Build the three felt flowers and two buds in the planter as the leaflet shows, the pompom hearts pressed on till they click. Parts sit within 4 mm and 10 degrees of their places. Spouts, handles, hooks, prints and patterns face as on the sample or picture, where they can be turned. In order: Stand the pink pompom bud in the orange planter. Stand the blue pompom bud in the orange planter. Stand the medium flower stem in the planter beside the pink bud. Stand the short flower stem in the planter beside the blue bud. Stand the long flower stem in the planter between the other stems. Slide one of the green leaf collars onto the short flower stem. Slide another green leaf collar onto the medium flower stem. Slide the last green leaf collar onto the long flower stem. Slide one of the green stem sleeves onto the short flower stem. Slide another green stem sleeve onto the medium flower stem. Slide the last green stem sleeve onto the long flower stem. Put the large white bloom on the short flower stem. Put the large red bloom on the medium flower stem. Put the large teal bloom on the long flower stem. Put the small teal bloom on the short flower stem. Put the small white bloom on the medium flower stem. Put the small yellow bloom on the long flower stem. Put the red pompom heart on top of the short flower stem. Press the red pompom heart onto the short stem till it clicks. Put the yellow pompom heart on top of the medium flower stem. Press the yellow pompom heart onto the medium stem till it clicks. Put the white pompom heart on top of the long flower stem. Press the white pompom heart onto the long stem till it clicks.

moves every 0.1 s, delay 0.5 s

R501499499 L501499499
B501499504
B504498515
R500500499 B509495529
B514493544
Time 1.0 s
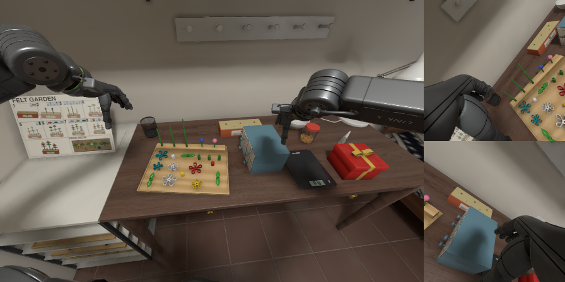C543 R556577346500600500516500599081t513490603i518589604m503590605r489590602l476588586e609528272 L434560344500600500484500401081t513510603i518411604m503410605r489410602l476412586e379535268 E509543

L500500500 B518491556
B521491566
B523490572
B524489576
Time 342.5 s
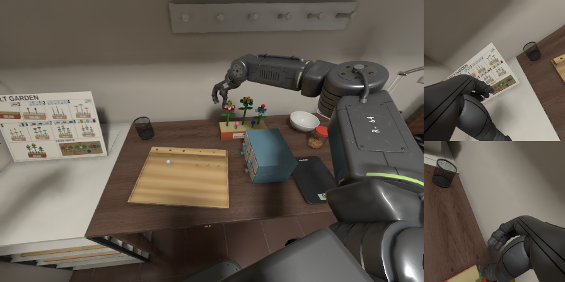C546 R505593396501600500431500573030t512518605i520561605m505561605r492534556l482533550e571539325 L385558296500600500535500406081t513510603i518411604m503410605r489410602l476412586e376533202 E479546

R448534458499479500500e468519508
R448534458499479501500e465519507
R449534459500479501500
R451534459500478501500
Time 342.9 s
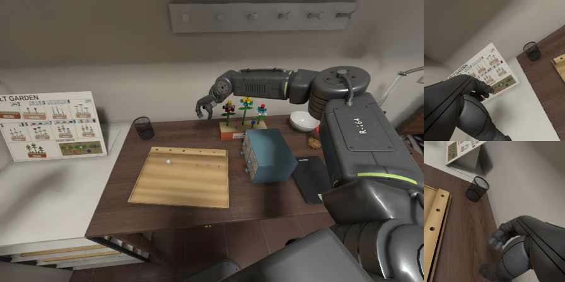C546 R488603383500600501417500555030t512518605i520561605m505561605r492534556l482533550e566542327 L385558296500600500535500406081t513510603i518411604m503410605r489410602l476412586e376533202 E479546

R456532463500478501500
R462529468500478501500
R467527473500483500500
R472526476
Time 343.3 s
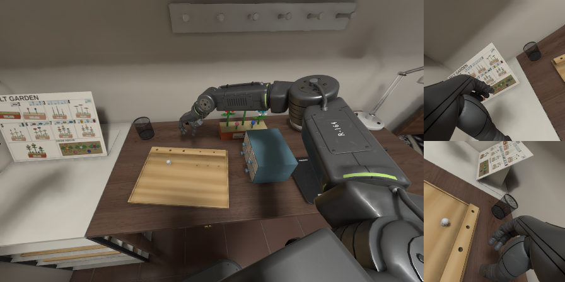C546 R471614370500600500406500534030t512518605i520561605m505561605r492534556l482533550e556548330 L385558296500600500535500407081t513510603i518411604m503410605r489410602l476412586e376533202 E479546

R479523482500495500500
R487519488
R495512494
hold
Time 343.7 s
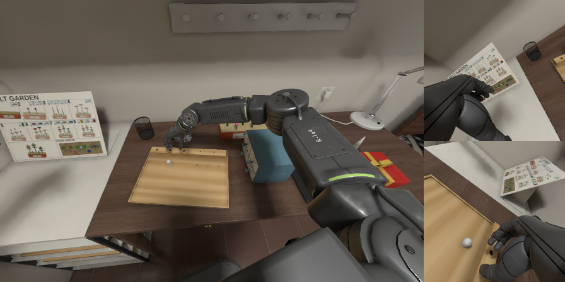C546 R456625359500600500400500509030t512518605i520561605m505561605r492534556l482533550e545557330 L385558296500600500535500407081t513510603i518411604m503410605r489410602l476412586e376533202 E479546

R501501499
hold
hold
R500508500e494504499
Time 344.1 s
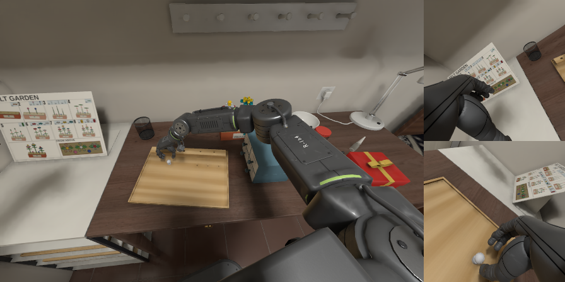C546 R452631355501600500400501506030t512518605i520561605m505561605r492534556l482533550e540562329 L385558296500600500535500407081t513510603i518411604m503410605r489410602l476412586e376533202 E479546

R499516500
R499521500
R500520500
R501516500
R501513500
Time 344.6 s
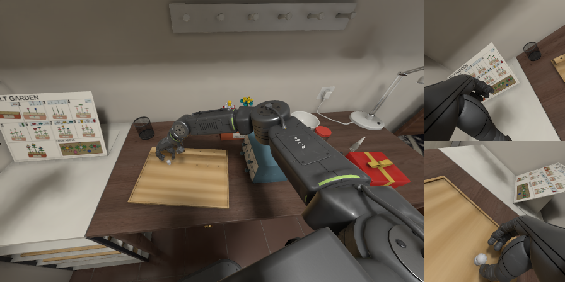C546 R451632355500600500400500506030t512518605i520561605m505561605r492534556l482533550e539562329 L385558296500600500535500406081t513510603i518411604m503410605r489410602l476412586e376533202 E479546

hold
hold
hold
hold
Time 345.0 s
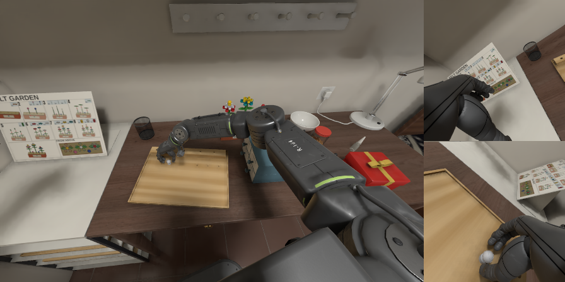C546 R451639355501600500400501506030t512518605i520561605m505561605r492534556l482533550e537566328 L385558296500600500535500406081t513510603i518411604m503410605r489410602l476412586e376533202 E479546

hold
hold
R502499499
hold
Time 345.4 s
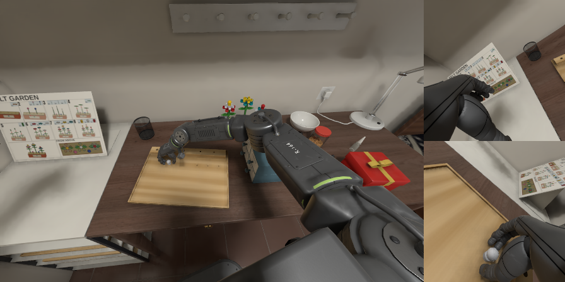C546 R451641355500600500400500506030t512518605i520561605m505561605r492534556l482533550e536568328 L385558296500600500535500406081t513510603i518411604m503410605r489410602l476412586e376533202 E479546

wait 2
Rt500504500i500498500m500497500
Rt500506500i500495500m500495500
Rm500495500
Rt500505500i500495500m500495500
Rt500504500i500495500m500495500
Rt500505500i500495500m500495500
Rt500505500i500495500m500495500
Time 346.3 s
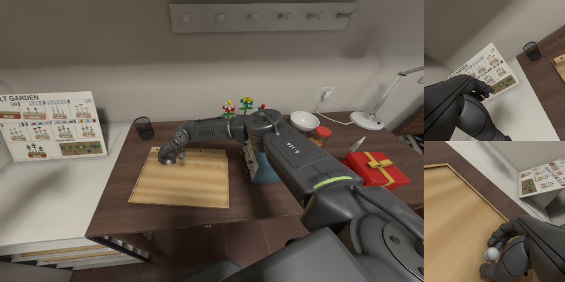C546 R451641355500600500400500506023t513522605i520558605m505557605r492534556l482533550e537568328 L385558296500600500535500406081t513510603i518411604m503410605r489410602l476412586e376533202 E479546

Rt500505500i500495500m500494500
Rt500500499i500495500m500500499
Rt500506498i499498499m500498498
Rt501511497i499498499m500496498r500500497l500500498
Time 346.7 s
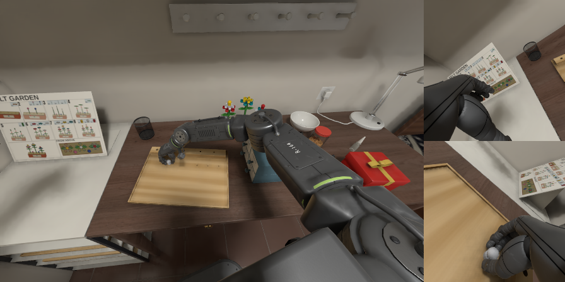C546 R451641355500600500400500506012t513527605i520552605m505552606r492534556l482533550e537568328 L385558296500600500535500406081t513510603i518411604m503410605r489410602l476412586e376533202 E479546

Rt501509498i499499499m500496499l501500498
Rt501506498m500497499
Rr500500498l501500498
Ri499497499m500496498r500500498
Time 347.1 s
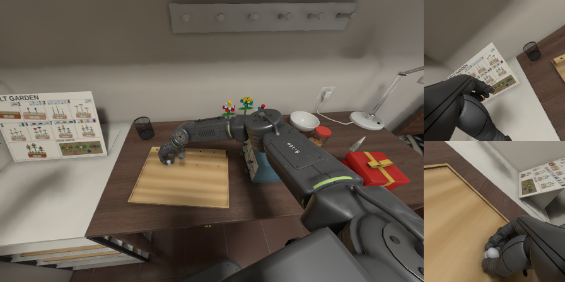C546 R451641355500600500400500506010t512527605i520549606m505551605r492534555l482533550e537568328 L385558296500600500535500406081t513510603i518411604m503410605r489410602l476412586e376533202 E479546

Rl500500498
Rr500501498l500501499
Rt500507498m500497499l500501499
Rl500501499
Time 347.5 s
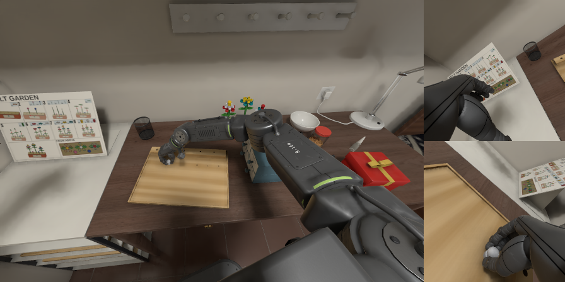C546 R451641355500600500400500506010t513528604i520551606m505551606r492534553l483533548e537568328 L385558296500600500535500406081t513510603i518411604m503410605r489410602l476412586e376533202 E479546

Rl501499500
Rl501499499
hold
Rl501499500
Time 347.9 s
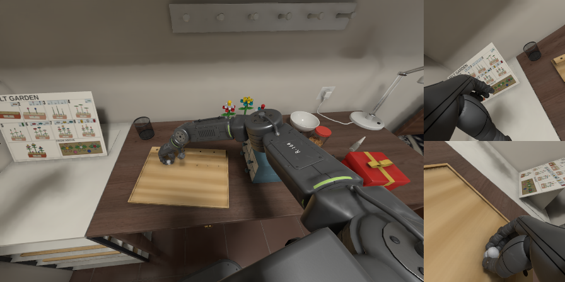C546 R451641355500600500400500506010t513528604i520550605m505550605r492535550l482534546e537568328 L385558296500600500535500406081t513510603i518411604m503410605r489410602l476412586e376533202 E479546

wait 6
R502492499
R503483500500501501500
R508471503500503501500
R514463507500506500500e516470506
R523459513500510500500
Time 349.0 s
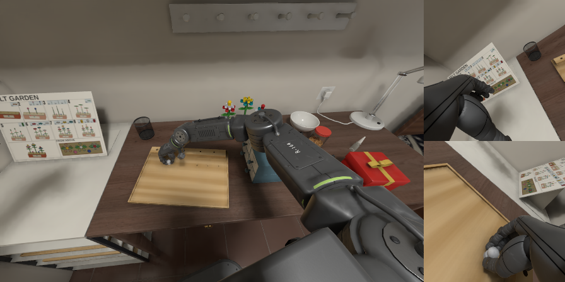C546 R451641355500600500400500506010t513528604i520550605m505551605r492535550l483532545e537568328 L385558296500600500535500406081t513510603i518411604m503410605r489410602l476412586e376533202 E479546

R531459518500513500500
R540463522500517500500
R546465526500520500500
R550467528500521500500e537471498
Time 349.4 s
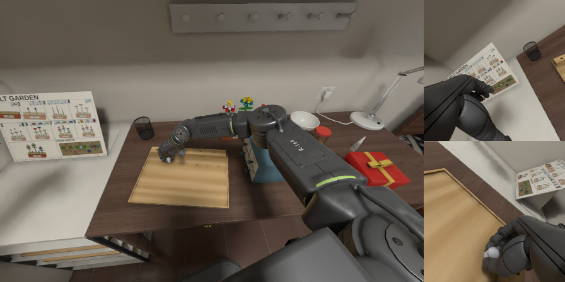C546 R453632357500600500401500510010t513528604i520550605m505551605r492535550l483532545e540563329 L386558296500600500535500406081t513510603i518411604m503410605r489410602l476412586e376533202 E479546

R553467530500520500500e539474495
R555468531499519500500e538478493
R556469532499518500500e536482492
R556469532500518500500
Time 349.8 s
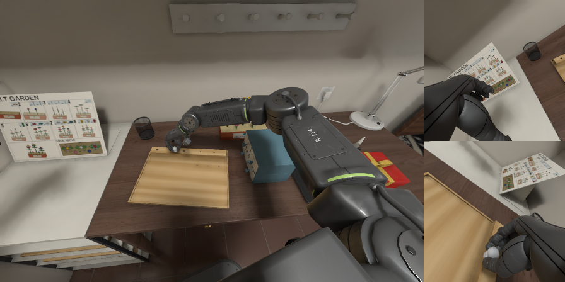C546 R464622363500600500403500526010t513528604i520550605m505551605r492535550l483532545e551552330 L385558296500600500535500406081t513510603i518411604m503410605r489410602l476412586e376533202 E479546

R556470532500518500500
R556470532500519499500
R556470532500519499500 L501499499
R556470532500519499500e523489489
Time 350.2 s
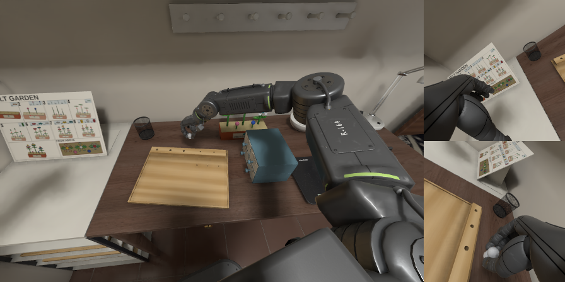C546 R481611373500600500411500546010t513528604i520550605m505551605r492535550l483532545e564543328 L385558296500600500535500406081t513510603i518411604m503410605r489410602l476412586e376533202 E479546

R556470532500518500500e520490490
R557470533500518500500e517492491
R557471533500518500500e514493492
R557471532500519500500
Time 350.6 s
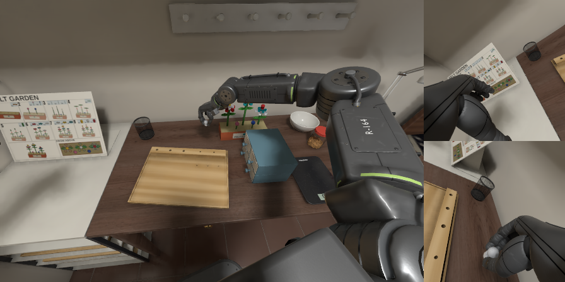C546 R501600385500600500425500566010t513528604i520550605m505551605r492535550l483532545e574540325 L385558296500600500535500406081t513510603i518411604m503410605r489410602l476412586e376533202 E479546

R555472531500520499500
R549476528501521499500
R543480525501520499500
R537485522501516500500
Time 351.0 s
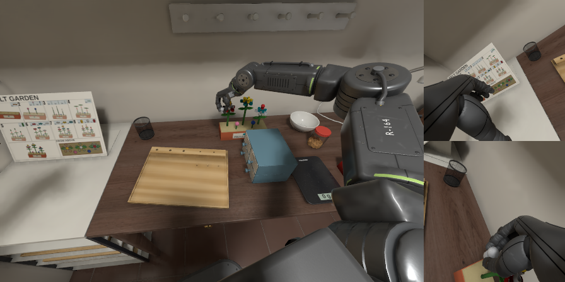C546 R516592394499600500437500578010t513528604i520550605m505551605r492535550l483532545e581537321 L385558296500600500535500406081t513510603i518411604m503410605r489410602l476412586e376533202 E479546

R534489519500510500500
R526496514500505500500
R518501509500503499500
R509503504
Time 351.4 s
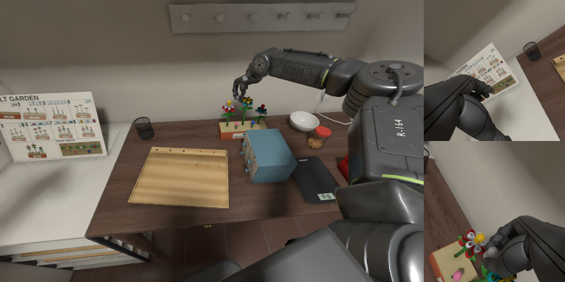C546 R533584404500600500456500590010t513528604i520550605m505551605r492535550l483532545e583535320 L385558296500600500535500406081t513510603i518411604m503410605r489410602l476412586e375533202 E479546

hold
hold
hold
hold
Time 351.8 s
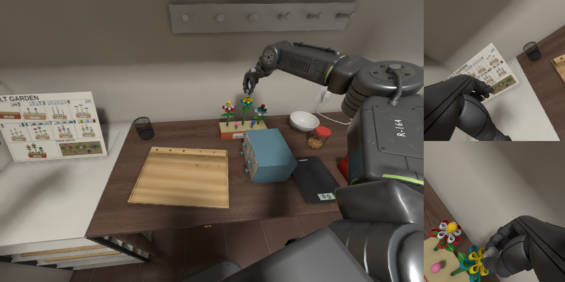C546 R542582410499600500465500594010t513528604i520550605m505551605r492535550l483532545e582536320 L385558296500600500535500406081t513510603i518411604m503410605r489410602l476412586e375533202 E479546

hold
hold
R499500499
hold
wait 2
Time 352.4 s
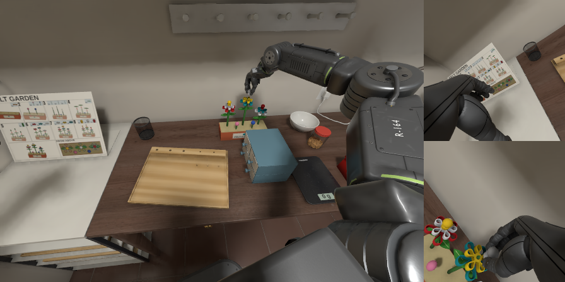C546 R543583410500600500466500594010t513528604i520550605m505551605r492535550l483532545e582536320 L385558296500600500535500406081t513510603i518411604m503410605r489410602l476412586e375533202 E479546

hold
R499504498e498498500
R497508497
R497510497
R498509498
R499508499
R500507499
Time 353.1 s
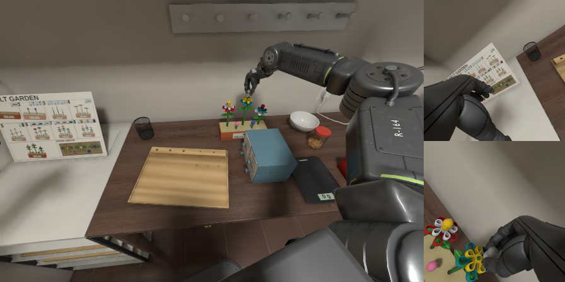C546 R543583410500600500466500594010t513528604i520550605m505551605r492535550l483532545e582536320 L385558296500600500535500406081t513510603i518411604m503410605r489410602l476412586e375533202 E479546

hold
hold
hold
hold
